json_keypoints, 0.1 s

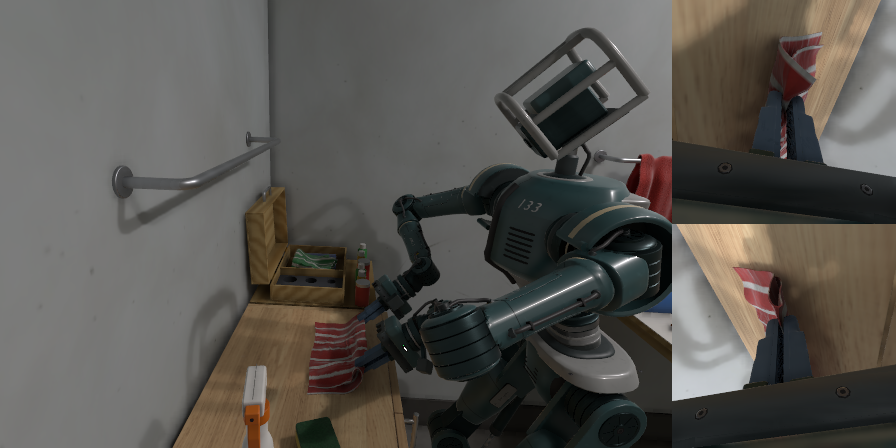R 408 -130 37, 77 14 -62, -63 5 -78, 3. L 426 62 37, 79 -5 -61, 61 -4 79, 7. Base. Camera 513 781 585, -2 -95 -30, -100 1 3
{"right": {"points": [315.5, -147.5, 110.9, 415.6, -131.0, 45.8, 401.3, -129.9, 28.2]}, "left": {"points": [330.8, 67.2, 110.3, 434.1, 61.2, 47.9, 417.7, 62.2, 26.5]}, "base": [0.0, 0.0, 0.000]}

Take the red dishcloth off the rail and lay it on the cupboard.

{"right": {"points": [308.1, -146.8, 104.8, 407.9, -130.3, 39.0, 391.4, -129.0, 19.3]}, "left": {"points": [323.5, 67.9, 104.3, 424.9, 62.0, 39.2, 409.3, 63.0, 19.6]}, "base": [-0.2, -0.1, 0.000]}
